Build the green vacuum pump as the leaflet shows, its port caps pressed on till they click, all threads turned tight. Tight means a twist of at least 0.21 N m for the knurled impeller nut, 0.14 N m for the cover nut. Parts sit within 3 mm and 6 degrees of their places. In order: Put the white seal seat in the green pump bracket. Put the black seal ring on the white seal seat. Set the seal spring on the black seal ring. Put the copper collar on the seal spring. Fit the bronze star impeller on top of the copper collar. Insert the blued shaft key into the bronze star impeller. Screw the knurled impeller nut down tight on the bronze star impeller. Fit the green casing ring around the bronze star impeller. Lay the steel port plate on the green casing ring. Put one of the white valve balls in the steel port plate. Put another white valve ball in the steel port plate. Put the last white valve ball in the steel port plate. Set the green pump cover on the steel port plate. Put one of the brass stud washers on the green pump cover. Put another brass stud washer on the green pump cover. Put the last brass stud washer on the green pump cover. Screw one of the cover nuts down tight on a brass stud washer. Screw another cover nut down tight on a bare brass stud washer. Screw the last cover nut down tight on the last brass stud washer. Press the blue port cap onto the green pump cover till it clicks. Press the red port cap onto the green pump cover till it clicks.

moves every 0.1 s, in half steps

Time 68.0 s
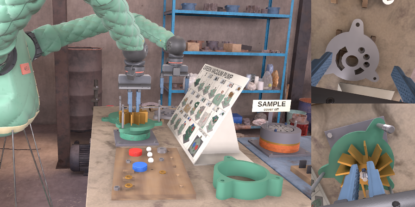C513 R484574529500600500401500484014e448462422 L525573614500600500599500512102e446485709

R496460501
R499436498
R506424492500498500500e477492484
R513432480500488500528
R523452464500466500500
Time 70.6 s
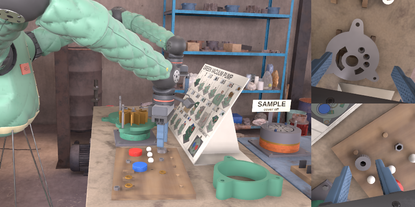C513 R510591491500600500476500403042e437485400 L525573614500600500599500512102e446485709

R496526501e526486524
R496522501e523486522
Re520492517
R498502501500500500481
hold
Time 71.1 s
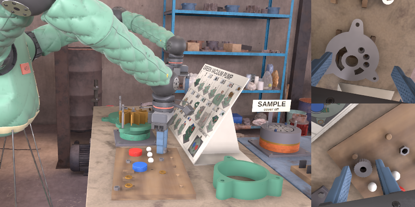C513 R510596491500600500477500403036e439483402 L525573614500600500599500512102e446485709

hold
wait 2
R498496501500500500493
R498492501500500500504
R499468502
R497440503500498500500
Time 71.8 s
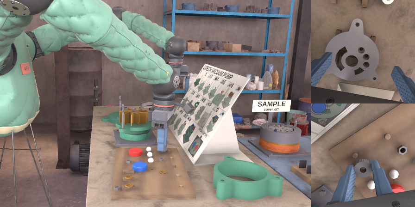C513 R510593491500600500477500403028e439482402 L525573614500600500599500512102e446485709

R494410508500496500500
R491396511500492500500
R487390520500486500500
R479398529500478500500
R472408546500474500500
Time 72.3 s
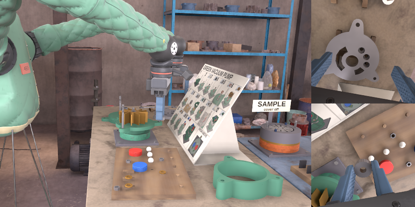C513 R507568496500600500489500401028e432474401 L525573614500600500599500512102e446485709

R465422558500470500500e511470524
R462446563498458501500e523478529
R459466562498444501500
R458480564500436500500
R454486572502434499500
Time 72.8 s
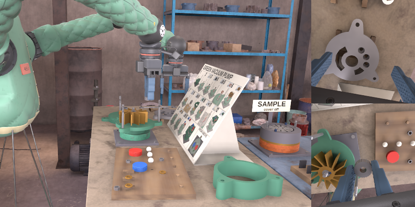C513 R497558511500600500533500406028e434468406 L525573614500600500599500512102e446485709

R452492578501432502500
R450498579501434502500
R452502578500436500500
R455508569502442499500
R466520549502458499500
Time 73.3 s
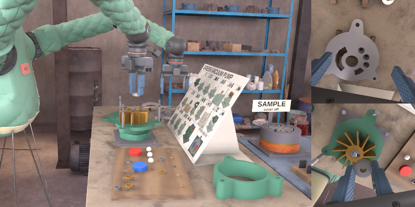C513 R485559530500600500578500437028e443463417 L525573614500600500599500512102e446485709

R478530531500476500500e541516526
R490540515e539522520
R495540506e532520516
R496526501e519514509
R496508501502500499500e510508507
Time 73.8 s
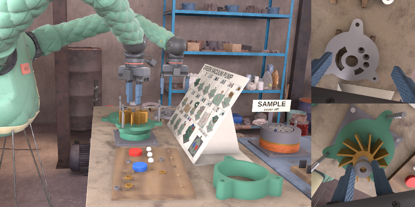C513 R484568533500600500582500442028e449466420 L525573614500600500599500512102e446485709

Re508506506
hold
hold
R500502500
R498506501
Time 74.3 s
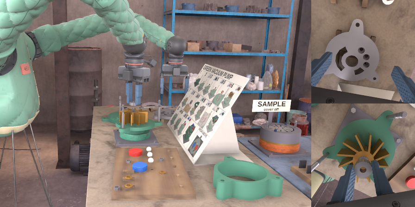C513 R484568533500600500582500442028e449466420 L525573614500600500599500512102e446485709

R498508501
R496508501
R498510501
R498510501
R498508501
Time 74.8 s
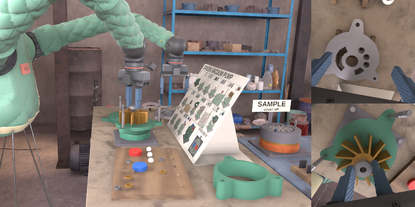C513 R484572533500600500582500442028e450467420 L525573614500600500599500512102e446485709

R498508501
hold
hold
R496500501498508501500
R496500501498548501500
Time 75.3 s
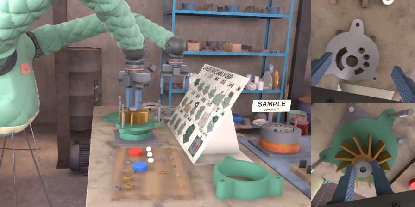C513 R484573533500600500579500438028e451468421 L525573614500600500599500512102e446485709

R496500501500590500500e507484519
R496500501500614500500
R496500501500618500500
R496500501500620500500e504474528
R497500503500620500500
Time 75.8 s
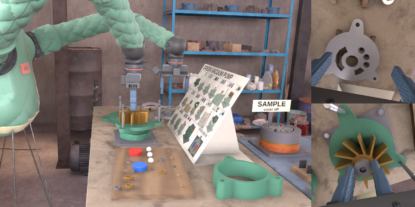C513 R484573533501600500490500400028e449460425 L525573614500600500599500512102e446485709

R499500502501620502500
R499500502501620502500
R499500502500620500500
R498500501500622500500
R498500501500620500500
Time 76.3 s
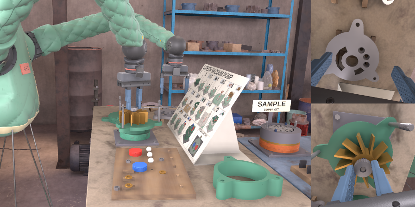C513 R484573533500600501409500459028e447450432 L525573614500600500599500512102e446485708

R498500501500618500500
R498500501498620501500
R498500501498618501500
R498500501500618500500e504470543
R498498501500616500500e509492523
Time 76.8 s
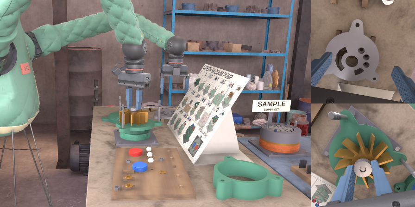C513 R484573533500600500419500559028e444438443 L525573614500600500599500512102e447485708

R498498501500614500500e513506509
R498498499500612500500e514510504
R496498499500614500500e514510504
R496498499500614500500e514510504
R496498501500614500500e514510504
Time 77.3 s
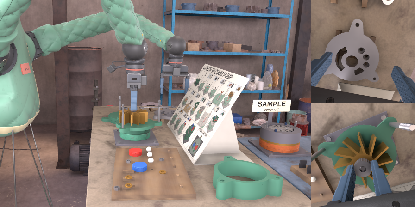C513 R484573533500600500507500600027e443437443 L525573614500600500599500512102e446485709

R496498501500616500500e514510504
R496498501502612499500e514510504
R496498501502614499500e514510504
R496498501500614500500e514510504
R496498501500616500500e513512502
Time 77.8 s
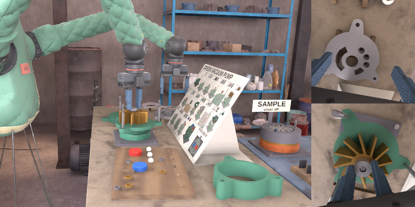C513 R484573532500600499588500547027e443437443 L525573614500600500599500512102e446485709

R497498503502594499500e514510504
R497498503502550499500
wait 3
R498498501500500500500
hold
hold
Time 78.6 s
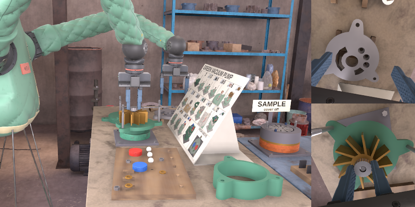C513 R484573532500600500599500516027e443437444 L525573614500600500599500512102e446485709

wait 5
R498498501500500500510
hold
hold
hold
R498498501500492500500
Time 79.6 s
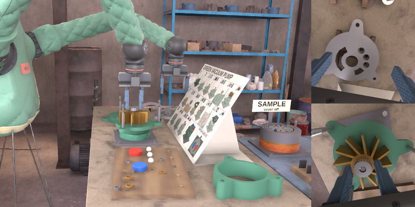C513 R484573532500600500599500517037e443437444 L525573614500600500599500512102e446485709

R496498501500452500500
R496498501500408500500
R498498501502384499500
R500498500502384499500
R498498501500382500500e525560464
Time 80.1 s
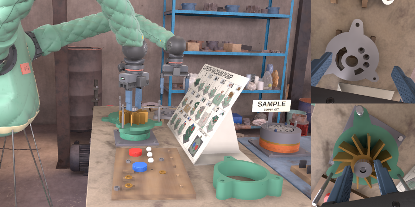C513 R484573533500600500554500584037e446446435 L525573614500600500599500512102e446485709

R498496501500380500500
R499496502500378500500
R498498501500382500500
R496498501500382500500e522546481
R496498501500380500500
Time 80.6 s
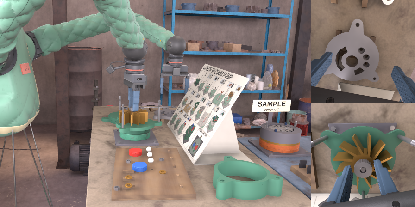C513 R484573533500600500452500588037e449458427 L525573614500600500599500512102e446485709

R499496502499380498500e518544484
R499498502499382498500
R498498501500382500500
R498496501500382500500e516536489
R496498501500378500500
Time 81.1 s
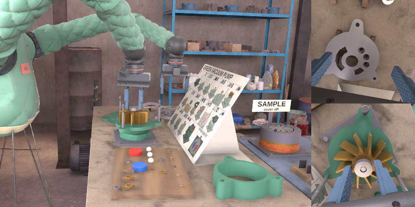C513 R484573533500600500400500502037e451466422 L525573614500600500599500512102e446485709

R496498501500382500500e517534493
R498498501500380500500
R498498501500380500500e513532494
R496496501500382500500
R496496501500382500500e513532494
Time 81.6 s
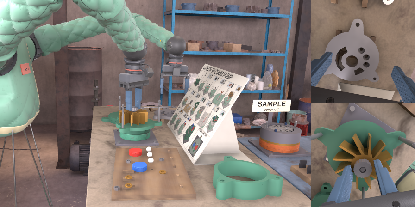C513 R483573533499600500449500414037e452473419 L525573614500600500599500512102e446485709

R498496501499380498500
R498498501499382498500e513530496
R498498501500382500500
R498498501500382500500e512528497
R498498501500384500500
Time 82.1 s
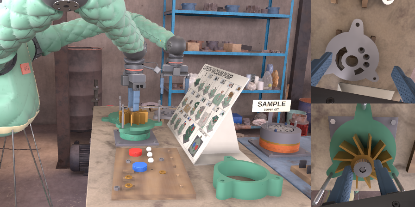C513 R484573532500600500549500413037e453479416 L525573614500600500599500512102e446485709

R498498501500390500487e510522499
R499496502500426500500
R497496503500466500500
hold
R498496501500506500500
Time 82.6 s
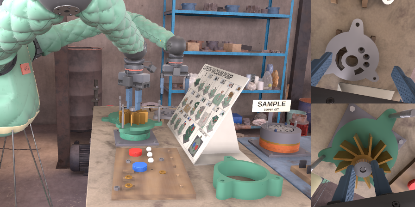C513 R484573533500600500582500442027e454481416 L525573614500600500599500512102e446485709

R498496501500542500495e508502506
R496496501500582500500
R497496503500610500500e506488513
R499496502500620500500
R499496502500620500500e506488513
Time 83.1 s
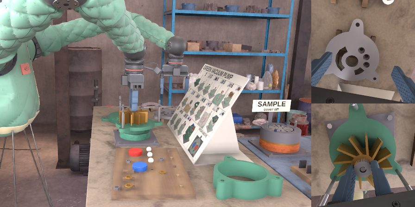C513 R484573533500600500516500401027e453478417 L525573614500600500599500512102e446485709

R499496502500622500500
R499496502500620500500e506484513
R499496502500618500500
R498496501500620500500e504484515
R498496501500620500500
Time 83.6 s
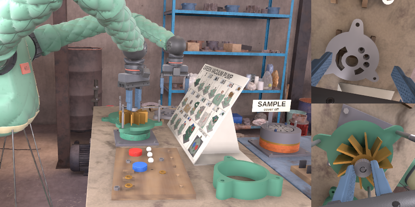C513 R484573533500600500422500437027e452473419 L525573614500600500599500512102e446485709

R498496501500618500500e503480518
R498496501500622500500
R498496501500622500500e504478520
R498496501500618500500
R498496501500622500500e504476522
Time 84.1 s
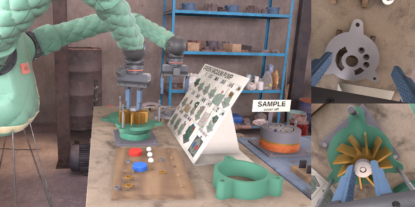C513 R484573533500600500407500538027e451465422 L525573614500600500599500512102e446485709

R498496501500620500500
R498496501500620500500e503474524
R498496501500618500500
R498496501500620500500
R498496501500620500500e503468530
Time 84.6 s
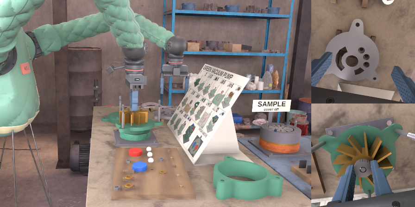C513 R484573533500600500488500599027e449456428 L525573614500600500599500512102e446485709

R496496501500620500500
R496496501500618500500
R496496501500622500500
R496496501500622500500e499464540
R496496501500620500500
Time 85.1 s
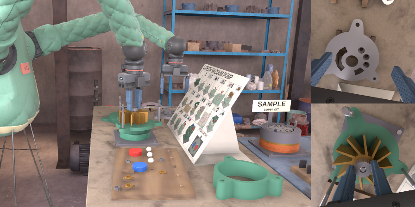C513 R484573532500600500580500559027e446445436 L525573614500600500599500512102e446485708

R496496501500614500500
R496496501500580500500
R496496501500538500500
hold
hold
R496496501500500500510
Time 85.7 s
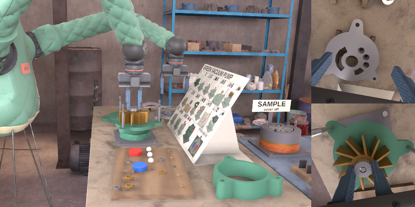C513 R484573532500600500599500517027e444438443 L525573614500600500599500512102e446485709

hold
hold
hold
R500498500500496500500
R500498500500462500500
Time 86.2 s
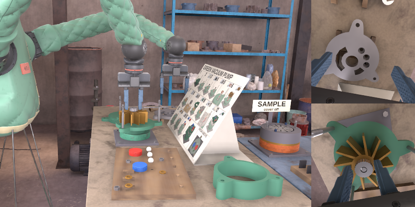C513 R484573533500600500599500517037e444438443 L524573614500600500599500512102e446485709

R500498500500416500500
R498498501500388500500
R498498499500382500500
R498498501500380500500e524560462
R498498501500382500500
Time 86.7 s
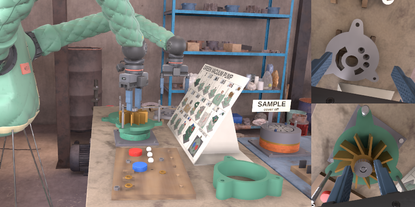C513 R484573533500600500548500588037e447449433 L525573614500600500599500512102e446485709

R498498501500382500500
R498498501500382500500e521548477
R499498502500380500500
R498498501500380500500e520546484
R496496501500378500500
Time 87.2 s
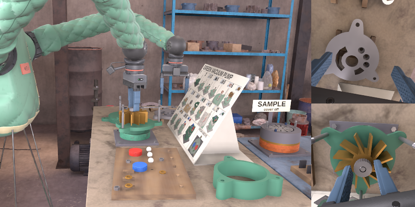C513 R484573533500600500447500585037e450460426 L525573614500600500599500512102e446485709

R496498501500380500500e517540487
R499498502500380500500
R499498502500380500500e516538491
R498496501500380500500
R496498501500378500500e516538491
